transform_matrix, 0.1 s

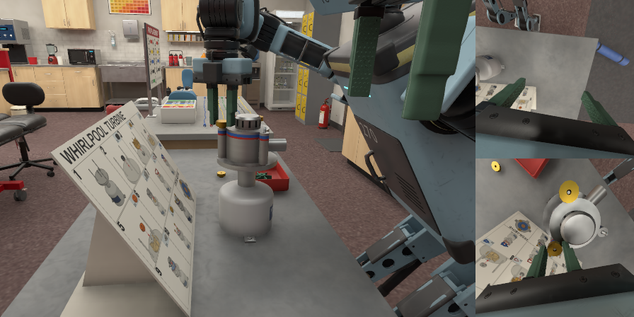R 462 60 247, 0 1 -100, -89 45 1, 30. L 295 417 348, 0 0 -100, 0 100 0, 110. Base. Camera 408 682 375, 3 -95 -32, -100 -4 1
right matrix: -0.455 -0.891 -0.005 0.462 -0.891 0.455 0.007 0.060 -0.004 0.007 -1.000 0.247; gripper: 0.030
left matrix: -1.000 -0.001 0.001 0.295 -0.001 1.000 0.000 0.417 -0.001 0.000 -1.000 0.348; gripper: 0.110
base: 0.000 0.000 0.000

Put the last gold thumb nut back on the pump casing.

right matrix: -0.455 -0.891 -0.005 0.462 -0.891 0.455 0.007 0.060 -0.004 0.007 -1.000 0.260; gripper: 0.040
left matrix: -1.000 -0.001 0.001 0.295 -0.001 1.000 0.000 0.418 -0.001 0.000 -1.000 0.348
